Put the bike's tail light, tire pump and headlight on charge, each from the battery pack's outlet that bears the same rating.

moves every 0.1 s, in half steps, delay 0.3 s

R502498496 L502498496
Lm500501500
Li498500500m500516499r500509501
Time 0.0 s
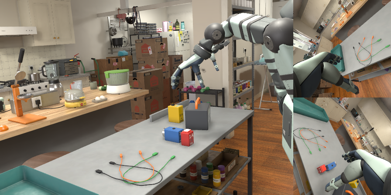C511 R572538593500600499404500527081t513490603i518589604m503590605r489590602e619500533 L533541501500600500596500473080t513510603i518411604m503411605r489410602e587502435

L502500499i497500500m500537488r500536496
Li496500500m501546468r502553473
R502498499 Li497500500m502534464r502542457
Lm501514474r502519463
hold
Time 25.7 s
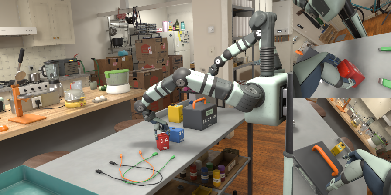C511 R594583702494599487417503556059t512490603i513585605m505537562r492534556e668500658 L512625605504599487405500468038t514496604i512428605m505463553r492464546e539543573

R565498539488504511500e523506528 L500472497t499505500i501492500m500500505r500501505
R578500550484504512500e536510543 L503458498t500502500i501497500m500500504r500500504e511478495
R576500546485504511500e539512543 L507454503499498498500i501501500m500500503e511476495
R564500537489504508500e534510537 L507458507497496500500t500499500e507484500
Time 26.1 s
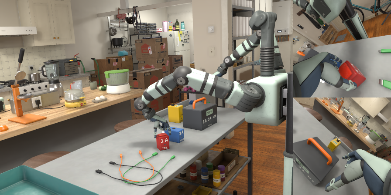C511 R609583711484596478419499558059t512490603i513585605m505537562r492534556e670499659 L512619604504599487405500468053t513505604i512415605m505463560r492466553e540540573

R541500522492502506500e519508526 L508468511495490496500r500500501e505494506
R523500511495502504500e502506516 L510478520493482493500i500498499
L512488531490476493500
R503498500 L517494537487472492500
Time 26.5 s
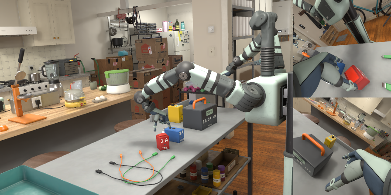C511 R620583718478593471420499560059t512490603i513585605m505537562r492534556e678501666 L513612606506599485407500464050t513504604i513420606m505463562r492466555e542535572

R502498499 L521496539487470492500
L522498541486470491500
L521498539487468489500
L519498540487468489500
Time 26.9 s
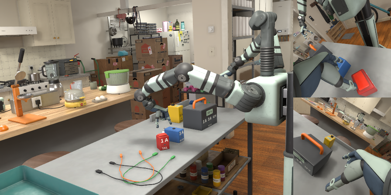C511 R621583719477593471420500561059t512490603i513585605m505537562r492534556e678502667 L517610614516596478416502446049t513504604i513421607m505463562r492466555e541538573

L518498539487470489500
L520498538489470488500
L520498538491470487500
L518498539492468486500
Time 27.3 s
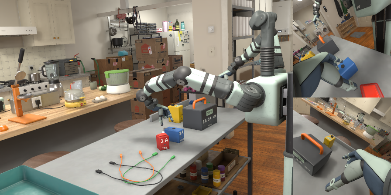C511 R621583719477593471420500561059t512490603i513585605m505537562r492534556e678502667 L522610624531591474433501426049t513504604i513421607m505463562r492466555e540542575

L519498540492468486500
L520498538494470485500
L521498536494470485500
L520500535492470486500
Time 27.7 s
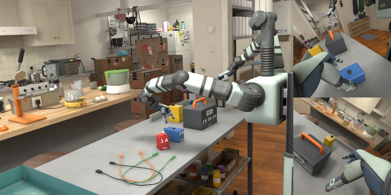C511 R621583719477593471420500561059t512490603i513585605m505537562r492534556e678502666 L526610632544586476451502413049t513504604i513421607m505463562r492466555e538548575

L518498531493472487500e489534498
L516498528496476488500
L512500521496482491500
L509500513498488494500
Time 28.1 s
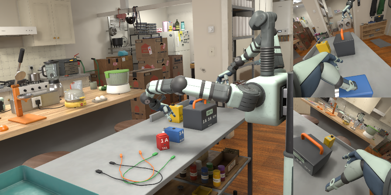C511 R621583719477593471420500561059t512490603i513585605m505537562r492534556e678502666 L530609641559579484473501404049t513504604i513421607m505463562r492466555e535554573

hold
L502498499
hold
hold
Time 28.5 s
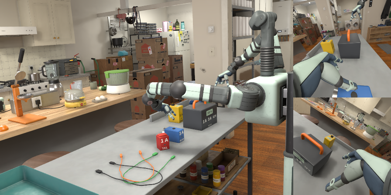C511 R621583719477593471420500561059t512490603i513585605m505537562r492534556e678502666 L532609644563577488481500402049t513504604i513421607m505463562r492466555e535558572

hold
hold
hold
R500498497
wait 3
B500500502
B500500508
B500500518
B501500529
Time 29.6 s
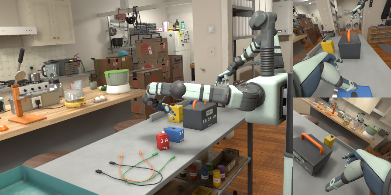C511 R621583718477593471420500560059t512490603i513585605m505537562r492534556e677502666 L531609644563577488481501402049t513504604i513421607m505463562r492466555e535558572

B501499539
B501499547
B501499555
B501499562
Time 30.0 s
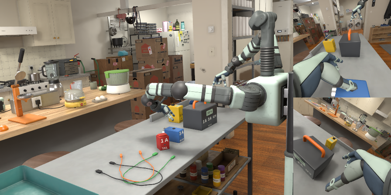C511 R610583716480593469416500554059t512490603i513585605m505537562r492534556e671502668 L527609634564577493489501401049t513504604i513421607m505463562r492466555e536558562

R502498496 B501499568
B502499573
B502499577
R502500499 B502499579
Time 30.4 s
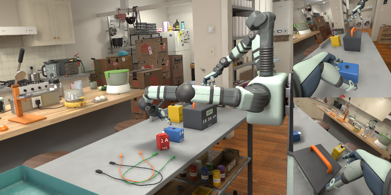C511 R591583707485593466408500540059t512490603i513585605m505537562r492534556e656502670 L521609614564577503505501400049t513504604i513421607m505463562r492466555e543558541

B502499579
B502499578
B501500576
B501500573
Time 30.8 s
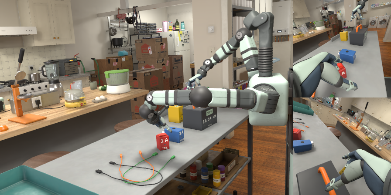C511 R561583687495593463401500514059t512490603i513585605m505537562r492534556e635502669 L519609578561577520531501405049t513504604i513421607m505463562r492466555e557558517

B501499568
B501499562
B501499555
B501499547
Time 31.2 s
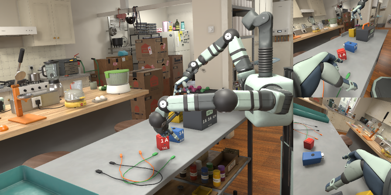C511 R543583666502593463400500494059t512490603i513585605m505537562r492534556e618502663 L523609552556577532549501413049t513504604i513421607m505463562r492466555e575558497

B501499539
B501500529
B501500519
B500500508
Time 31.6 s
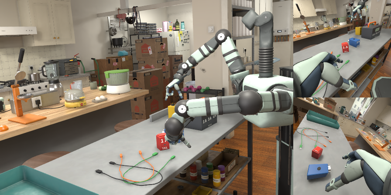C511 R531583647508593464403500477059t512490603i513585605m505537562r492534556e607502657 L531609530549577541563501423049t513504604i513421607m505463562r492466555e589558487

hold
L504498502
hold
hold
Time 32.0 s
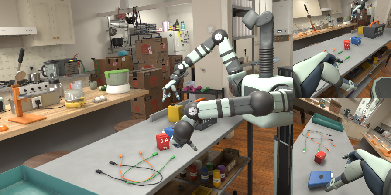C511 R529583642510593464404500474059t512490603i513585605m505537562r492534556e604502655 L533609526548577543566501425049t513504604i513421607m505463562r492466555e592558484

hold
L497504510500498500500t500497500
L492508523500496500500t500493500i500500499
L482516540500492500500t500491500i500503499
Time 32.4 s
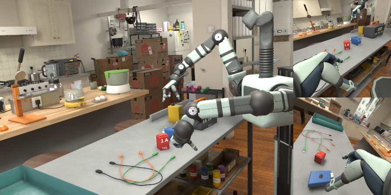C511 R529583642509593464403500474059t512490603i513585605m505537562r492534556e604502655 L533609526548577543566501425049t513504604i513421607m505463562r492466555e592558484

L473526554500486500500t500490500i500505499
L466532569500484500500t500489500
L462534577500482500500t500489500i500505499
L460536581500482500500i500507499
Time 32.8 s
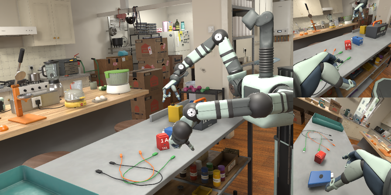C511 R529583642509593464403500474059t512490603i513585605m505537562r492534556e604502655 L530612532546577545569500428040t513496605i513424607m505463562r492466555e590562486

L461536580500482500500t500498500i500509500
L467538571498482501500t500499500i500504500
L476540559498486501500t500499500i500504500
L490540544500492500500t500491498i500510498r500500499
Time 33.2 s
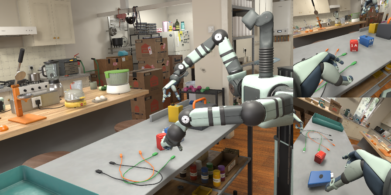C511 R529583642509593464403500474059t512490603i513585605m505537562r492534556e604502655 L519621552540576551579500439024t513485605i513433605m505463562r492466555e585570492

L498538528500494500500t499500500i500501500r499500500
L503528515t500501500i500499500r500500501
L506518508r500500501
L504508502501500502500
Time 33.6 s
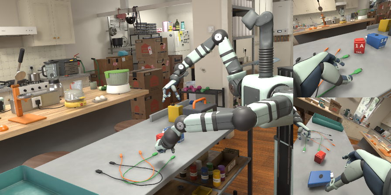C511 R529583643509593464403500474059t512490603i513585605m505537562r492534556e604502655 L516629561536577553583499445016t513480604i513441605m505463562r492466555e582576497

Lt500501500
hold
hold
hold
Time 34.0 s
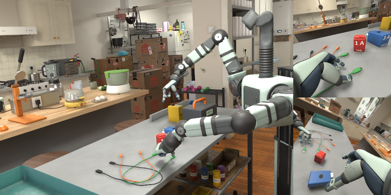C511 R529583643509593464403500474059t512490603i513585605m505537562r492534556e604502655 L516633563535577554584500445020t513483604i513438605m505463562r491466556e582578497

hold
L503498498
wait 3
L505502504t500497500i500502500
L509506509t500496500i500504500e501514504
L512512516500498500500t500496500
L514516522i500502500r500500499
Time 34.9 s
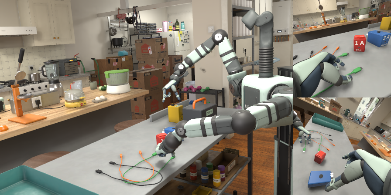C511 R529583643509593464403500474059t512490603i513585605m505537562r492534556e604502655 L516633563535577554584500445019t513482604i513439605m505463562r491466556e582578497

L515520524500498500500t500492499i500507499m500500499r500500498
L514522522500498500500t500501500i499500500m500500501r500500499
L513520518t500495499i500506499m500500499
L509516513t500503501i500498501m500500501r500500501
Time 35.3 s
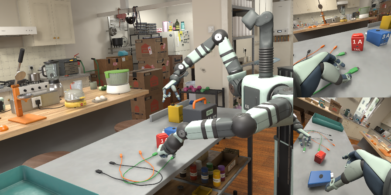C511 R529583643509593464403500474059t512490603i513585605m505537562r492534556e604502655 L518636567535577554584500446012t513478604i513443605m505463562r491466555e582581497

L506512505
L504508502
Lt498503500
Lt498504500i499497500
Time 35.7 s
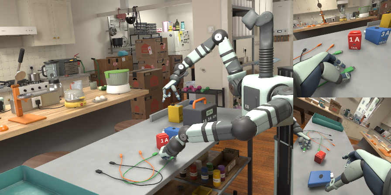C511 R529583643509593464403500474059t512490603i513585605m505537562r492534556e604502655 L520640570534576555585500447010t514477604i513444605m505463562r491466555e583584498

L506508501t497504500
Lt497504501
Rt500501500i500498500 Lt498501501i499499501
Rt500504501i500495500 Lt498497501i499503501
Rt500506501i500497500 Li500504500
Rt500507502 Lt498495500i500506500
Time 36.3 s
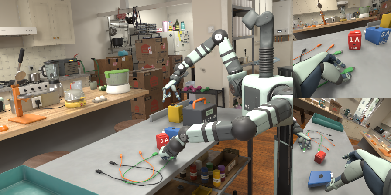C511 R529583642509593464403500474058t512490603i513585605m505537562r492534556e604502655 L520640571534576555585500447011t514477604i513444605m505463563r491466555e583584498

Rt500519502i500489501m500500498r500500498 Lt499494500i501507500
Rt500502500i500505499m501500500r500501500 L504508499t498494500i500506500
Rt500501500i500504499r500500501 Lt498493499i500508499
Rt501515500i501488500m500500499r500500499 Li501507498
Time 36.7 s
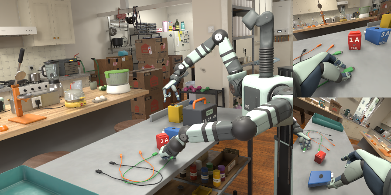C511 R529583643509593464403500474042t512500606i513574608m505537562r492534555e604502655 L520639571534576555585501447005t514474605i513448606m505463563r491466555e583584498

Rt500496499i500505498m499500501r500499500 Lt499488495i502513495m500500498r500500498
Rt500498499i500504499 Lt500481493i503519492m500500497
Rt500513498i500489499m500500499r500500499 Lt500480492i503520492r500500497
Rt500497499i500503499m501500500r500500501 Lm500500497
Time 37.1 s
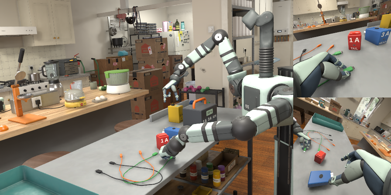C511 R529583643509593464403500474031t513509606i513569608m505537561r492534555e604502655 L520639571534576555585501447003t514472605i513450606m505463563r491466555e583584498

Rt500490499i500508498 L504504499r500500498
Rt500486499m500500501r500500501 Li500520491m500500497r500500498
hold
Lt501482493m500500497r500500498
